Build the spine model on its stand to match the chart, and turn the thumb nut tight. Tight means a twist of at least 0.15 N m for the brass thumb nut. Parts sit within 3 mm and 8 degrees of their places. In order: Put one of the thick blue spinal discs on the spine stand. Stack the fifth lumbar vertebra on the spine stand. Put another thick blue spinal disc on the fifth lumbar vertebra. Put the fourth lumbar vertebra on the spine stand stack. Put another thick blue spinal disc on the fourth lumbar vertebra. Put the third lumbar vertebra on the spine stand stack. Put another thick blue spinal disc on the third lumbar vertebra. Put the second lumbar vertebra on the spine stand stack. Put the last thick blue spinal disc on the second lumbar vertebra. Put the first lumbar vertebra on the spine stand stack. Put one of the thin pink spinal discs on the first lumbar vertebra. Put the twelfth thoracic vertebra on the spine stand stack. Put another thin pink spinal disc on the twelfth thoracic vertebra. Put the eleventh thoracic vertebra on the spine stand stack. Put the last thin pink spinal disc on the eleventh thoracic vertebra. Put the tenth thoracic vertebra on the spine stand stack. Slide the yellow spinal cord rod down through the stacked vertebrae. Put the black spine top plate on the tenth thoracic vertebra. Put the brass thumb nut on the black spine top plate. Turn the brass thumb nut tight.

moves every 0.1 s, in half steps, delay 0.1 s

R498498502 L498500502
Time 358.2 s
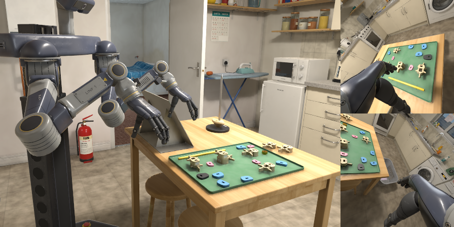C514 R482579471500600500595500469096t515488623i521606624m504606625r487607622l472604602e410563427 L512583556500600500405500531096t515512623i521394624m504394625r487393622l472396602e437575532

R498496502 L498496502
R498486502e500488500 L498486502e502486500
R498472502e500474500 L498472502e500472500
R498462502e500462500 L498462502e500462500
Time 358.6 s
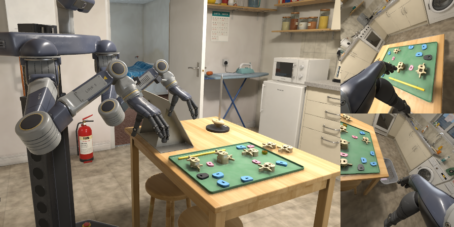C514 R482577471500600500595500469096t515488623i521606624m504606625r487607622l472604602e410562427 L512581556500600500405500531096t515512623i521394624m504394625r487393622l472396602e437574532

R498454502e504456499 L498454502e504458499
R498450502e506456499 L498450502e506456499
R498452502e504458501 L498454502e506456499
R498456502e502460502 L498458502e502458500
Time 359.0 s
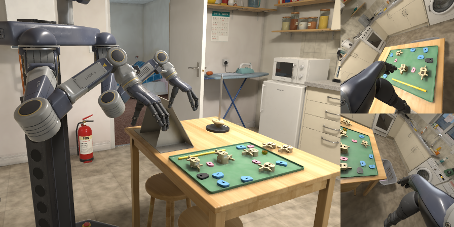C514 R482567471500600500595500469096t515488623i521606624m504606625r487607622l472604602e411552427 L512571556500600500405500531096t515512623i521394624m504394625r487393622l472396602e438564531

R498458502e500460500 L498460502e502460500
R498462502e500462500 L498462502e500462502
R498462502e500462500 L498462502e500462502
R498460502e500460500 L498460502e500460500
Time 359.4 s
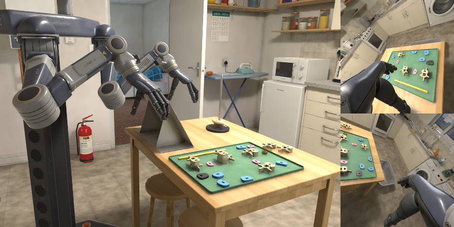C514 R482558471500600500595500469096t515488623i521606624m504606625r487607622l472604602e411543427 L512562556500600500405500531096t515512623i521394624m504394625r487393622l472396602e438555531

R498460502e500460500 L498460502e500460500
R498458502e502460500 L498458502e502460500
R498460502e502462502 L498460502e502462500
R498462502e500464502 L498462502e500462500
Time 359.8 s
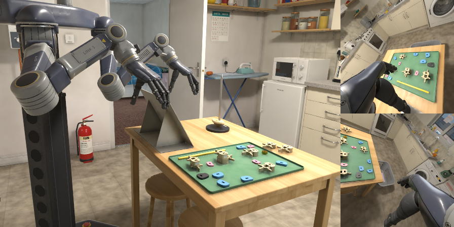C514 R482549471500600500595500469096t515488623i521606624m504606625r487607622l472604602e411534427 L512553556500600500405500531096t515512623i521394624m504394625r487393622l472396602e438546531

R498462502e500462500 L498462502e500462500
R498462502e500462500 L498462502e500462500
R498468502e498466500 L498470502e496466503
R498480502e494476503 L498482502e492476503
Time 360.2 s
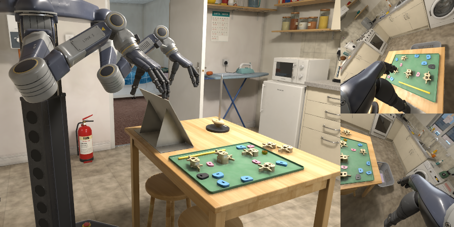C514 R482541471500600500595500469096t515488623i521606624m504606625r487607622l472604602e411526427 L512545556500600500405500531096t515512623i521394624m504394625r487393622l472396602e438538531

Re496490501
hold
hold
hold
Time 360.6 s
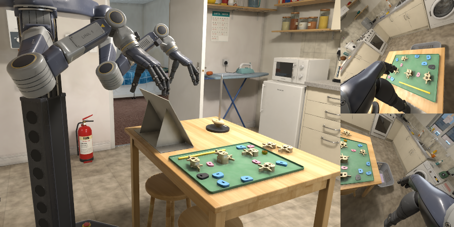C514 R482539471500600500595500469096t515488623i521606624m504606625r487607622l472604602e410523427 L512544556500600500405500531096t515512623i521394624m504394625r487393622l472396602e436535532

hold
hold
B500500504
B500500509
B500500514
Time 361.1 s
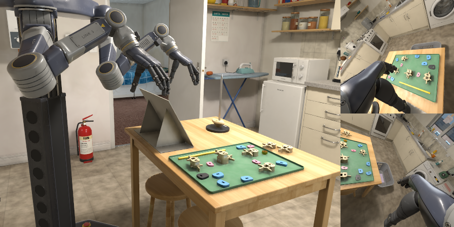C514 R482539471500600500595500469096t515488623i521606624m504606625r487607622l472604602e411523427 L512544556500600500405500531096t515512623i521394624m504394625r487393622l472396602e437535532

B500500519
B500500525
L499498504 B500500530
B500500535
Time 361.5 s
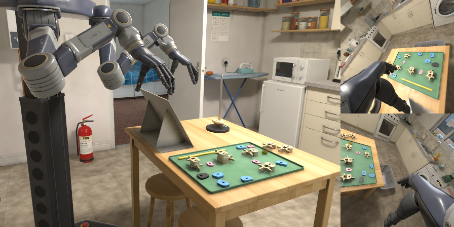C514 R487539477500600500597500475096t515488623i521606624m504606625r487607622l472604602e417523428 L511544564500600500403500525096t515512623i521394624m504394625r487393622l472396602e437535535

B500500540
B500500545
B500500549
B500500553
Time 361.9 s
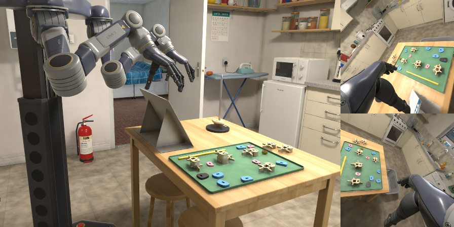C514 R494539490500600500599500487096t515488623i521606624m504606625r487607622l472604602e432523433 L508543579500600500401500513096t515512623i521394624m504394625r487393622l472396602e439535542

B500500557
B500500561
B500500565
B500500568
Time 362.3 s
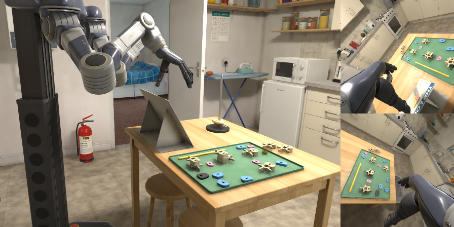C514 R503539510500600500600500504096t515488623i521606624m504606625r487607622l472604602e451523444 L501543601500600500400500496096t515512623i521394624m504394625r487393622l472396602e439535551

B500500571
B500500574
B500500577
B500500578
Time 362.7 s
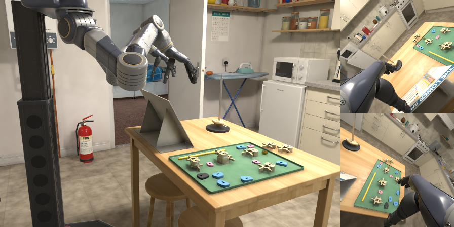C514 R508539537500600500597500526096t515488623i521606624m504606625r487607622l472604602e472523461 L486543625500600500403500474096t515512623i521394624m504394625r487393622l472396602e436535563

B500500580
B500500582
B500500583
B500500583
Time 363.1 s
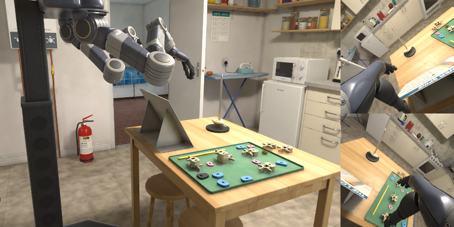C514 R506539568500600500587500549096t515488623i521606624m504606625r487607622l472604602e490523485 L463543648500600500413500451096t515512623i521394624m504394625r487393622l472396602e431535576

R496498501 B500500583
B500500584
B500500584
B500500583
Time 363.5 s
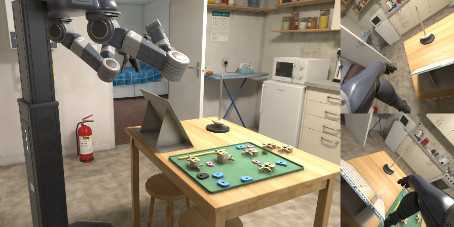C514 R496539599500600500571500570096t515488623i521606624m504606625r487607622l472604602e503523515 L435543665500600500429500430096t515512623i521394624m504394625r487393622l472396602e422535587

B500500581
B500500580
B500500579
B500500577
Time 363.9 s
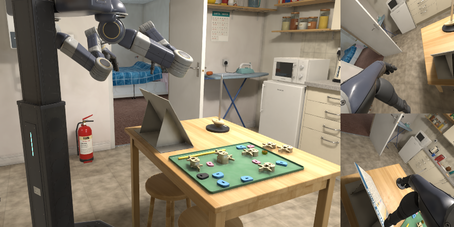C514 R479539626500600500551500586096t515488623i521606624m504606625r487607622l472604602e507523546 L403543674500600500449500414096t515512623i521394624m504394625r487393622l472396602e410535595

B500500574
B500500572
B500500569
B500500566
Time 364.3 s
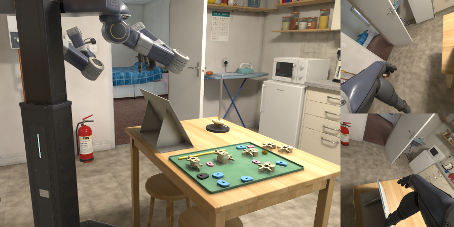C514 R458539646500600500530500595096t515488623i521606624m504606625r487607622l472604602e504523574 L373543675500600500470500405096t515512623i521394624m504394625r487393622l472396602e398535599

B500500562
B500500558
B500500554
B500500550
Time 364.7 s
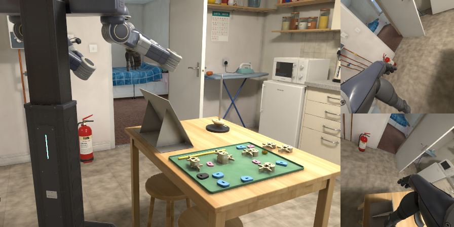C514 R438539658500600500511500599096t515488623i521606624m504606625r487607622l472604602e496523597 L348543670500600500489500401096t515512623i521394624m504394625r487393622l472396602e388535601

B500500546
B500500541
B500500536
B500500531
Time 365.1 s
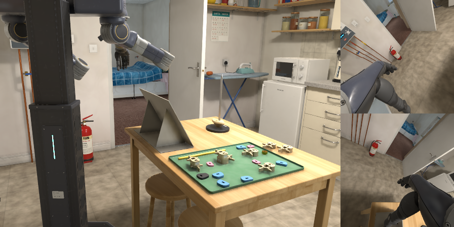C514 R421539665500600500496500600096t515488623i521606624m504606625r487607622l472604602e488523613 L331543663500600500504500400096t515512623i521394624m504394625r487393622l472396602e380535601

B500500526
B500500521
B500500515
B500500510
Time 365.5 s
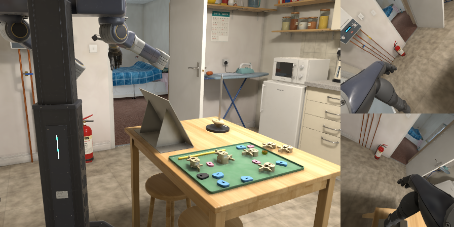C514 R411539667500600500488500599096t515488623i521606624m504606625r487607622l472604602e482523621 L321543659500600500512500401096t515512623i521394624m504394625r487393622l472396602e375535601

hold
hold
hold
hold
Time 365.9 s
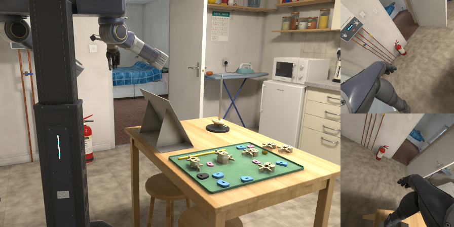C514 R409539668500600500486500599096t515488623i521606624m504606625r487607622l472604602e481523623 L319543657500600500514500401096t515512623i521394624m504394625r487393622l472396602e374535600

hold
hold
L498496500
L501490506504502499500
L504484513508504499500e491502506
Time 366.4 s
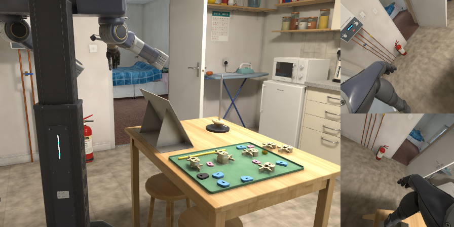C514 R409539668500600500486500599096t515488623i521606624m504606625r487607622l472604602e481523623 L320543658500600500513500401096t515512623i521394624m504394625r487393622l472396602e374535601

L506478519510506500500e485506509
L509472525510508500500e484504513
L512464532512510498500e481502518
L515456536516512499500e477502520
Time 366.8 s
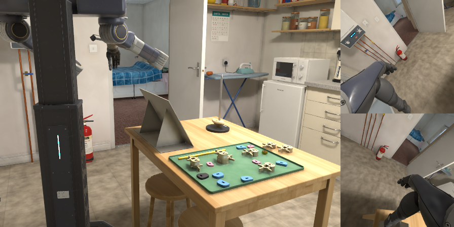C514 R409539668500600500486500599096t515488623i521606624m504606625r487607622l472604602e481523623 L322537664500600508508508401096t515512623i521394624m504394625r487393622l472396602e372535603

L517452538518514501500e473504519
L523448538518516501500e469502522
L527446538516518501500e466502525
L531444535516520501500e460504526
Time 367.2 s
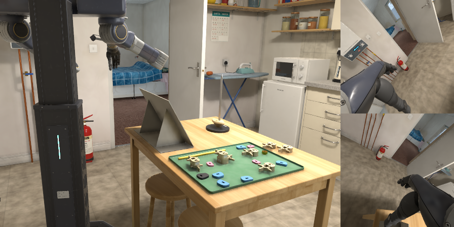C514 R409539668500600500486500599096t515488623i521606624m504606625r487607622l472604602e481523623 L327526673501598520496520402096t515512623i521394624m504394625r487393622l472396602e366536607

L536446532514524501500e456504524
L540452529513526504500e451504523
L543458523509526504500e447504522
L546468516505528507500e445504520
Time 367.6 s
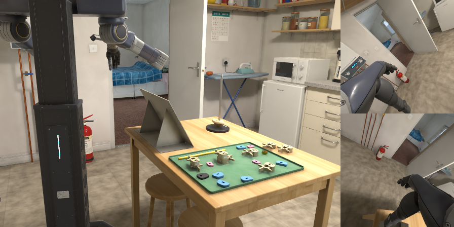C514 R409539668500600500486500599096t515488623i521606624m504606625r487607622l472604602e481523623 L335515681503596529478529407096t515512623i521394624m504394625r487393622l472396602e357536613

L547478512501530508500e440504519
L544492506497530509500e436504518
L535500502494528509500e431502515
L518500497493522507500e421498514
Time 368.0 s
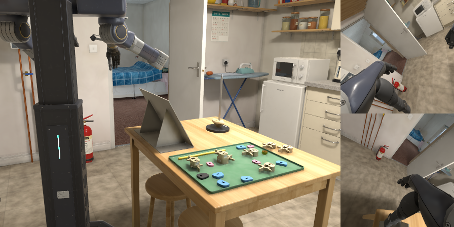C514 R409539668500600500486500599096t515488623i521606624m504606625r487607622l472604602e481523623 L346512684502596528456526414096t515512623i521394624m504394625r487393622l472396602e344537617

L489490496499510504500e410496510
L461478497506502501500e403494505
L446472496510496498500e400490498
L444474492510494498500e401488490
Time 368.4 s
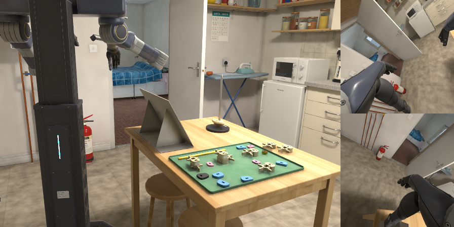C514 R409539668500600500486500599096t515488623i521606624m504606625r487607622l472604602e481523623 L342509684501596528449524417096t515512623i521394624m504394625r487393622l472396602e324536619

L447484485506494501500e401488481
L450496481500494500500e404486473
L453506478498496498500e408486464
L455514474494496499500e413486457
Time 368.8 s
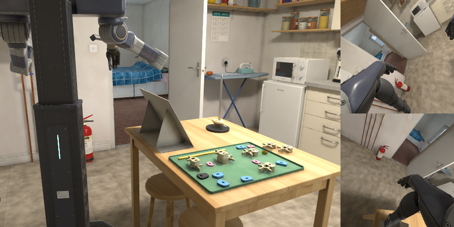C514 R409539668500600500486500599096t515488623i521606624m504606625r487607622l472604602e481523623 L330507681499595531453527416096t515512623i521394624m504394625r487393622l472396602e302533615

L454522470489494498500e418486452
L455528465487492496500e423486447
L459534463485492495500e430486442
L460534460485492495500e438486438
